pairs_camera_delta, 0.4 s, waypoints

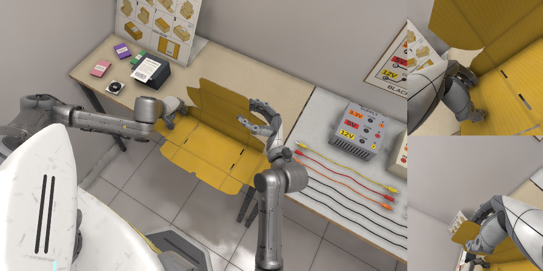R 132 -75 843, -81 -53 25, 58 -67 46, 48, tips 13 18 134, 25 82 135, 7 83 135, -11 85 131. L -106 -62 1102, 2 48 88, -50 77 -40, 64, tips 12 -10 133, 25 -89 135, 7 -90 135, -11 -91 131. Base. Camera 1751, -2 -48 -88

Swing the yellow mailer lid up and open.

R: position x=-44 y=+76 z=-17 rotation rx=+13.8 ry=+6.4 rz=-4.3 grip=+1 thumb thumb_x=+0 thumb_y=+0 thumb_z=+0 index index_x=+1 index_y=+1 index_z=+0 middle middle_x=-1 middle_y=+1 middle_z=+1 ring ring_x=+0 ring_y=-1 ring_z=+0 | L: position x=-1 y=+8 z=+12 rotation rx=+0.3 ry=-0.1 rz=-0.3 grip=-2 thumb thumb_x=+0 thumb_y=-2 thumb_z=+1 index index_x=+0 index_y=-1 index_z=+0 middle middle_x=+0 middle_y=+0 middle_z=+1 ring ring_x=+0 ring_y=+0 ring_z=+0 | base forward=+0 left=+0 turn_left=+0.0
